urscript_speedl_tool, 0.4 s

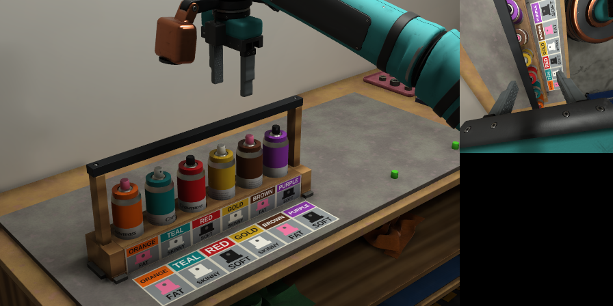R -1 428 1142, 0 100 0, 63 0 -78, 70. Base. Camera 738, 0 44 90, 100 1 0

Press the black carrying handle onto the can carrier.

halt
